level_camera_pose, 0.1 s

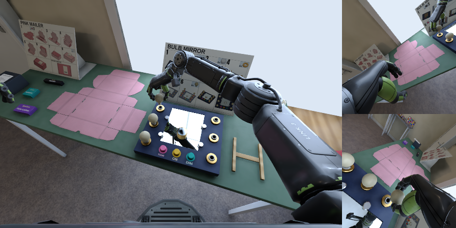R -55 496 491, 0 100 -1, -99 0 15, 38, tips 15 20 124, 24 73 125, 7 74 125, -10 43 56, -22 41 51. L -481 303 263, 1 100 1, -19 1 -98, 45, tips 15 -16 125, 24 -77 125, 6 -77 125, -10 -40 66, -22 -39 59. Base. Head 0 52. Camera 612, 0 79 62, 100 0 0
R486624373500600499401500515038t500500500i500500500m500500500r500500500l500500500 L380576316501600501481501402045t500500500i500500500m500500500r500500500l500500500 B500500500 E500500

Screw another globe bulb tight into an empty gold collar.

R486624372500600499401501515023t501511498i499496499m500494498l501500500 Lm500501500
